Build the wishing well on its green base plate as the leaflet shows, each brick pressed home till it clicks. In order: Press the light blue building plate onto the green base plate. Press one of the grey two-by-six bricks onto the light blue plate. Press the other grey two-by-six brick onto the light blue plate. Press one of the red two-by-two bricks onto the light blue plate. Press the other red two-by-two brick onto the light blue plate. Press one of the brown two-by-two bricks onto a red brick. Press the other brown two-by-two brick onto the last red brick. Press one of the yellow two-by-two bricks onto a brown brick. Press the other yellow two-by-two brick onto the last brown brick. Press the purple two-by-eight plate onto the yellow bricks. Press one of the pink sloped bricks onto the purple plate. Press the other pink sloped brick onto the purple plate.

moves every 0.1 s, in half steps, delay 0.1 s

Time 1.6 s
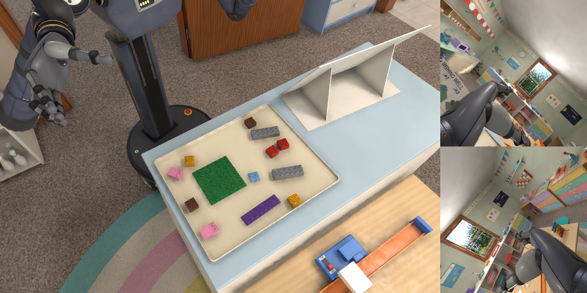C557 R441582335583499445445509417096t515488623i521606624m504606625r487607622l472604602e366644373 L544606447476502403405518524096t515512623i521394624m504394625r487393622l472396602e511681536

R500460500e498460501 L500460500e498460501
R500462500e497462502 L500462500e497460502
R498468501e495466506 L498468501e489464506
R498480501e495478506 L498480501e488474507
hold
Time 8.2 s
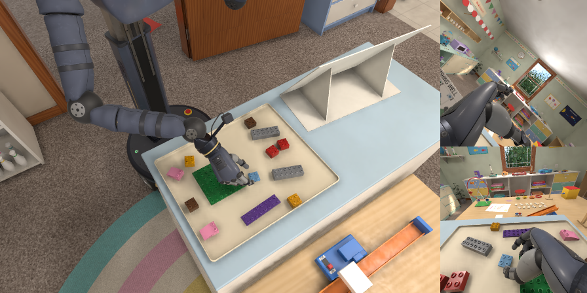C557 R514706359562577516524500403023t515520625i515574625m506544575r490540566l479539559e399659390 L544595447476502403405518524096t515512623i521394624m504394625r487393622l472396602e509668537

R516520505t500504500i500496500
R510512503t500505500i500496500
Rt500505500i500496500
Rt499505500i499496500
Rt499505500i499496500
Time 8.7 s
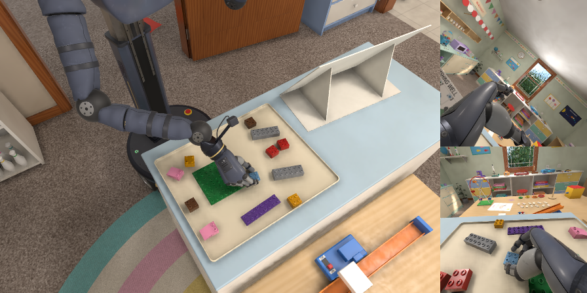C557 R517710360562577516526500403013t515527625i516568625m506544575r490540566l479539559e403661392 L544595447476502403405518524096t515512623i521394624m504394625r487393622l472396602e510668537

Rt500505500i500495500
Rt500505500i500495500
Rt500505500i500495500
Rt500505500i501495500
Rt500503499i501496499m500500499
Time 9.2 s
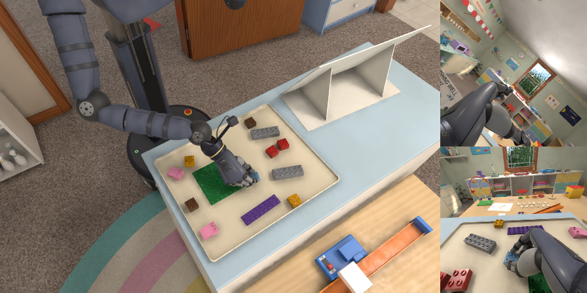C557 R517710360562577516526500403005t515533625i515563626m506544575r490540566l479539559e403661392 L544595447476501403405518524096t515512623i521394624m504394625r487393622l472396602e510668537

Rt501509497i502490497m500500497r500500498l500500499
Rt501514494i502485494r500500497l500500497
Rt501516494i502484494m500500497l501500497
Rm500500497r500500497
Rt501512496i502488496m500500497r500500497l501501498
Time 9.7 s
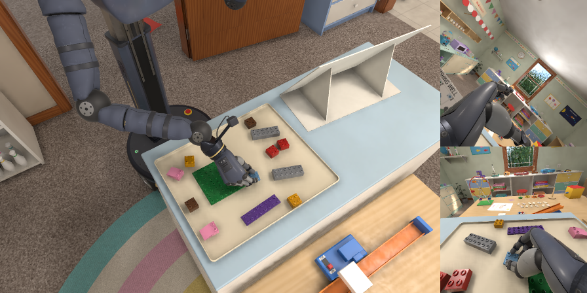C557 R517710360562577516526500403005t515533624i515562626m506544571r490540563l479539557e403661392 L544595447476502403405518524096t515512623i521394624m504394625r487393622l472396602e509668537

R497492500t500508498i501493498m500500497l500500498
R492482499500498500500m500500497r500500497l500500498
R473474498500494500500m500500497l500500498
R454470496500488500500m500500497r500501498
R432474494502484499500i501492498m500500497l500501499
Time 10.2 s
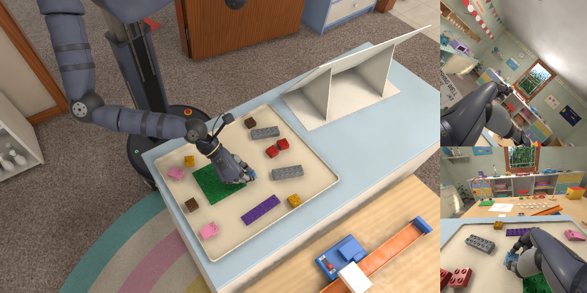C557 R513706360561577518529500404005t515533625i515562626m507544567r490540559l478540553e399660390 L544595447476501403405518524096t515512623i521394624m504394625r487393622l472396602e509668537

R421478493502480499500t501510497i501490497r500501498l500501499e414456458
R422490494502480499500t501512496i502489496m500501498r500501498l500501499e419452461
R431500495502484499500t501513496i502487496l500501499e434456473
R445510497502486499500t501514495r500501499l500501499e451466482
R462514497502488499500t501512496i502488496r500501499
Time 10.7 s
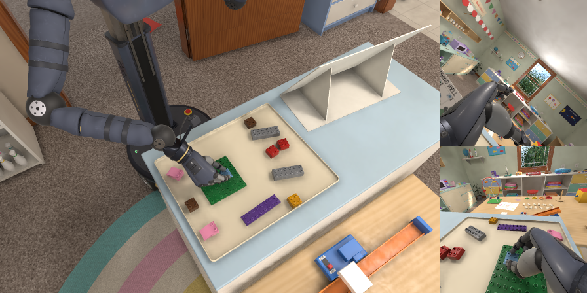C557 R493703359558576528543500410005t515533624i515563626m507545563r490542557l478541552e379649381 L544595447476502403405518524096t515512623i521394624m504394625r487393622l472396602e509668537

R479516499t501507498i501492498r500501499
R492512499r500501500
R497508500m500500501
Rl501499501
hold
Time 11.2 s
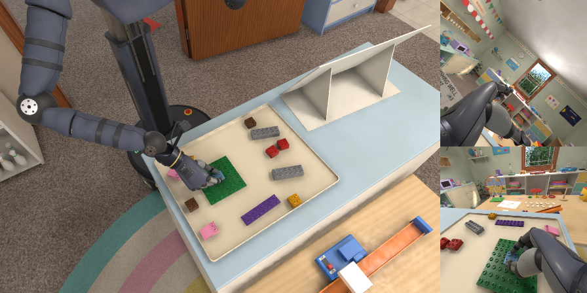C557 R489706359557576531547500412005t515534624i515563626m507545563r490543556l478542551e374647380 L544595447476502403405518524096t515512623i521394624m504394625r487393622l472396602e509668537

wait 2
R503506500498496501500
R503510500498494501500
R501508502
R498504501
R497502500
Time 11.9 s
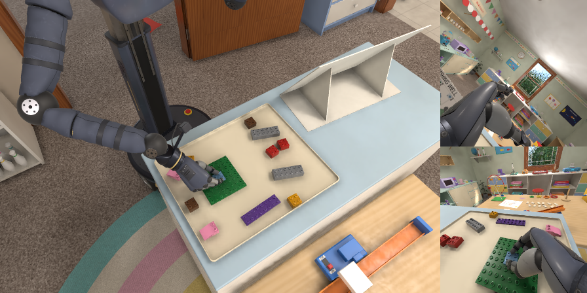C557 R490708359556576532549500413005t515534624i515563626m507545564r490543557l478541552e376646380 L544595447476502403405518524096t515512623i521394624m504394625r487393622l472396602e509668537

R498502497
R500502497
R503500498
R503500500
R502500503t500508498
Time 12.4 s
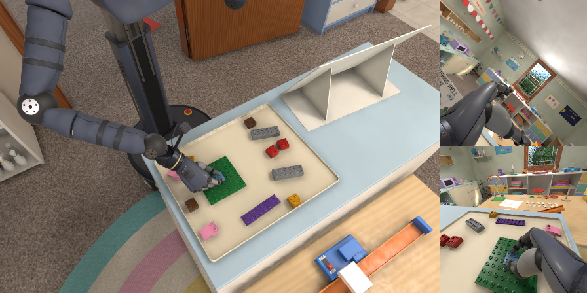C557 R489708358556576532549500413005t516533624i515563626m507545564r490543557l478541552e376646379 L544595447476501403405518524096t515512623i521394624m504394625r487393622l472396602e509668537

R501502502
R498504501l500501500
R498514501500500503500t500509497i501491497m500500499l500501499
R500524500t501511497i502489497
R498532501498500504500t500512496i502488496 L502500499
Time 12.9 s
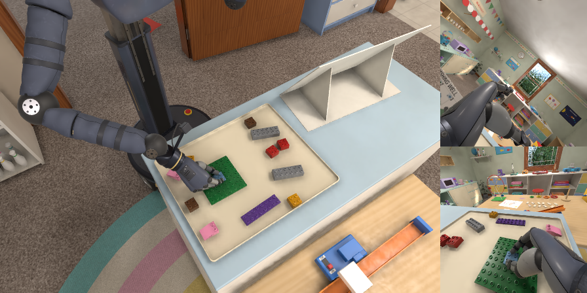C557 R490708359556577532549500413005t516533624i515563626m507545564r490543557l478542552e376646380 L544595447476501403405518524096t515512623i521394624m504394625r487393622l472396602e509668537

R498534501t500514495i502487495
R500536503t500516495i502486495r500500499
Rt499517494i501485495
Ri501485495
hold
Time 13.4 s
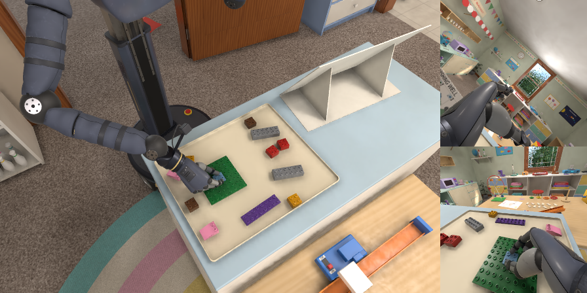C557 R490710358556577531549498413006t518532624i517561625m507545563r490543556l478542551e377647380 L543595448476501403405518524096t515512623i521394624m504394625r487393622l472396602e509668537

hold
R500516503502500503500
R500500503504500502500t499510497i501493497m500500502r500499502l500499501
R501496502t499495500i500505500m500499503r500499504l501499503
R501492502t499485500i500514500m499499509r500497507l501497506
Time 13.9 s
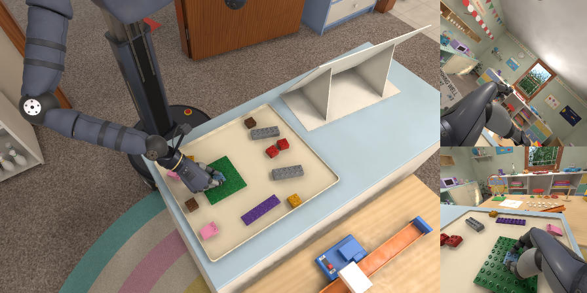C557 R490709358556577532550500413006t516532624i516562625m507545564r490542557l478541552e376647380 L544596447476502403405518524096t515512623i521394624m504394625r487393622l472396602e510668537

R502486506t499483500i499516500r500498508l501498507
R507480512500502500500t499488500i499511500m500500506
R520476525500506500500m500500503r500500502
R533474543500510500500t500499500m500500502r500500501l500500501
R545474561498514501500e527544535
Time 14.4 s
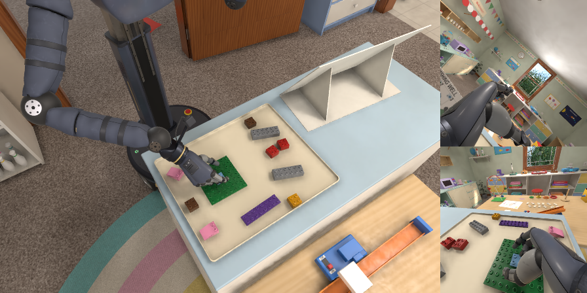C557 R493704363557577531547500412029t515516624i515578625m506544573r490540565l479539559e376648381 L544595447476502403405518524096t515512623i521394624m504394625r487393622l472396602e510668537

R552472574498518501500e542550541
R556474578498518501500i500499500e552554548
R557480577498518501500e560552552
R560484578500518500500e568546556
R559488576500518500500e572540558
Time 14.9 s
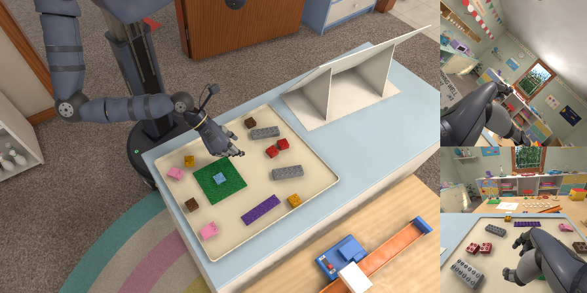C557 R508698382560577520532500405029t515516624i515577625m506544574r490540566l479539559e388661393 L544595447476501403405518524096t515512623i521394624m504394625r487393622l472396602e510668537

R552492571498516501500e568532556
R548498562500514503500e563522552
R540504548501510502500e551514544
R530508535500508500500e539510533
R519510521
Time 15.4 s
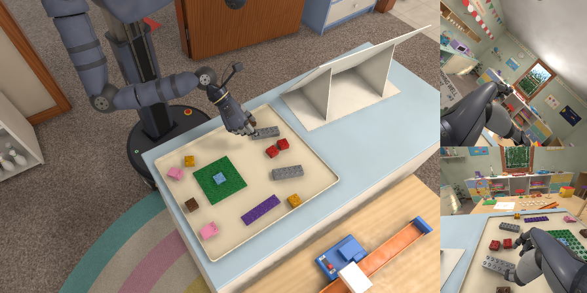C557 R521697399561578512519500402029t515516624i515577625m506544574r490540566l479539559e406669407 L544595447476501403405518524096t515512623i521394624m504394625r487393622l472396602e510668537

R510510510500502500500
hold
hold
R500500500
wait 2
R512516503t500504500i500497500
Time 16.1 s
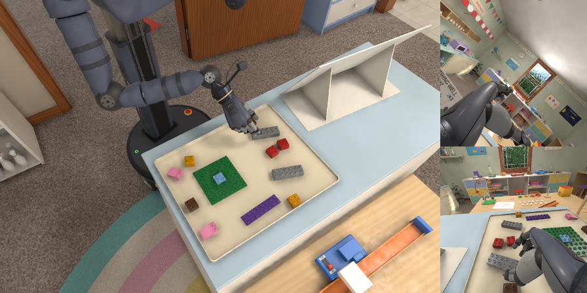C557 R523699401562578511517500402029t515516624i515577625m506544574r490540566l479539559e409670410 L544595447476501403405518524096t515512623i521394624m504394625r487393622l472396602e510668537

R524534504t500505500i500496500
R526536505499500498500i500496500
R524530504t500504500i500496500
R517520502t500504500i500496500
R508512501i500496500
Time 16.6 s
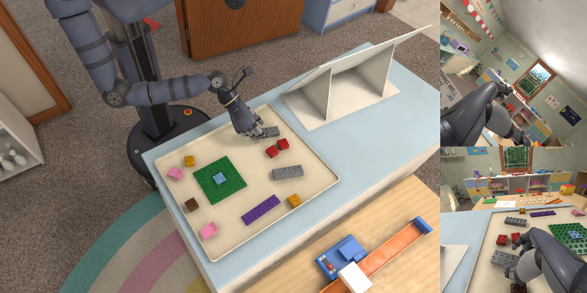C557 R529706402562578511518500402022t515521624i515573625m506544574r490540566l479539559e414670414 L544595447476502403405518524096t515512623i521394624m504394625r487393622l472396602e510668537

R504506502t500504500i500496500
Rt500504500i500496500
Rt500504500i500496500
Rt500504500i500496500
Rt500504500i500496500
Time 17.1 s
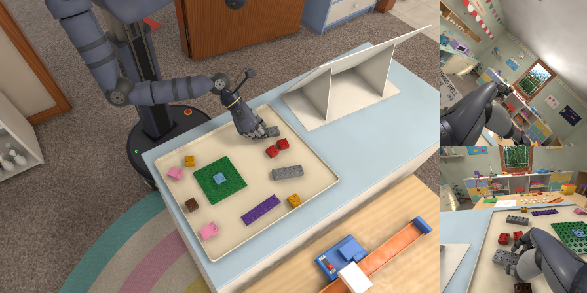C557 R530707402562578511517500402013t516527624i516567625m506544574r490540566l479539559e415670414 L544595447476501403405518524096t515512623i521394624m504394625r487393622l472396602e510668537

Rt500504500i500496500
Rt500504500i500496500
Rt499504500i500496500
Rt499504500i499500500
Rt500503499i500496499
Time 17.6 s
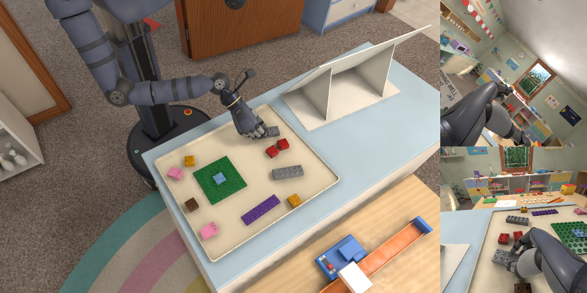C557 R530707402562578511517500402006t515532625i516562626m506544574r490540566l479539559e415670414 L544595447476501403405518524096t515512623i521394624m504394625r487393622l472396602e510668537

Rt500506498i501492498m500500498r500501498l500500498
Rm500500497r500500497
R499500498t500508498i501491498m500500497l500500497
R495492496t500510497i501490497m500500497r500500497
R488484491500498500500t501511497i502489497m500500497l501501498
R472478476500494500500t501512496i502488496m500500497r500500497l501501498e469494466
R454476460500490500500e448490449
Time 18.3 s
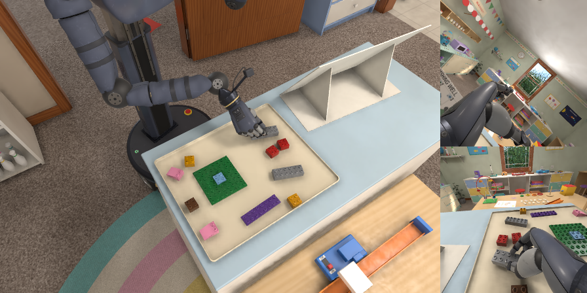C557 R528705401562578511519500402005t515532624i516561626m506544569r490540561l479540556e414670413 L544595447476501403405518524096t515512623i521394624m504394625r487393622l472396602e510668537

R438478447502486499500t501514496i502486495m500500497r500501498l500501498e428484439
R428482439502482499500t501516495i502485494m500500497r499501498e416476434
R423484436500482500500i503484494m500500497r499501498l500501498e410466433
R421488434500482500500e411456437
R423494433502482499500m500501498r500501498l500501498e413448441
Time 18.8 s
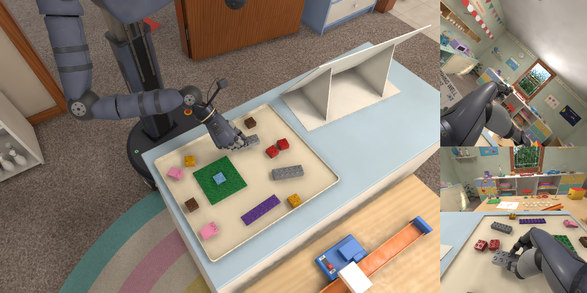C557 R509700385560578520533500405005t515532624i516561626m506544565r490541558l479541553e394665397 L544595447476501403405518524096t515512623i521394624m504394625r487393622l472396602e510668537

R424498435502482499500e419442444
R430500443500482500500
R440504448500484500500t502517495m500500499r500501499
R451510460502488499500
R464514470502492499500
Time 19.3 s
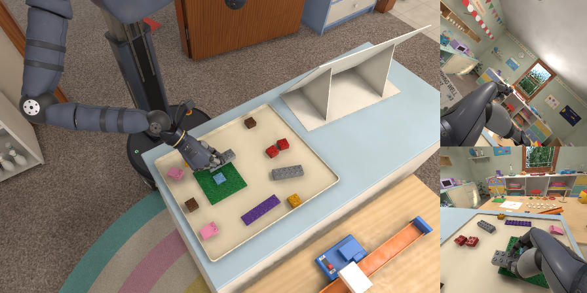C557 R490700369556577530547500412005t514532624i517561626m506545563r490542556l478542551e373650383 L544595447476502403405518524096t515512623i521394624m504394625r487393622l472396602e510668537

R478514482500496500500
R491512492
R496508498
hold
R500500500
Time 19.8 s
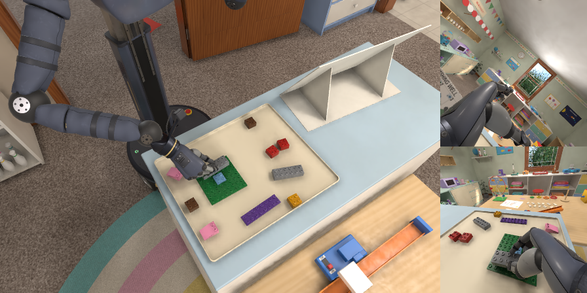C557 R486703366556577532550500413005t514532625i517561626m506545563r490543556l478542551e369646381 L544595447476502403405518524096t515512623i521394624m504394625r487393622l472396602e510668537

hold
hold
R500504497502506503500
R500510497505514506500
hold
R500504500
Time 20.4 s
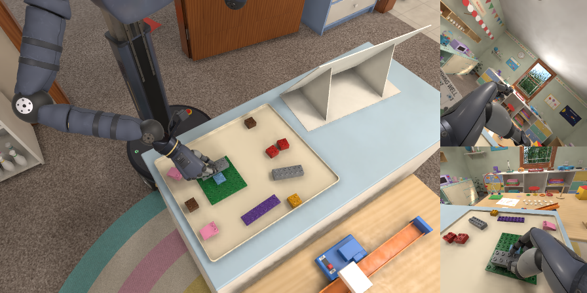C557 R486705366555578530544503410005t514532625i517561626m506545563r490543556l478542551e370648382 L544595447476502403405518524096t515512623i521394624m504394625r487393622l472396602e510668537

R499502496
R501502494
R503502498
R506502501
R502502499
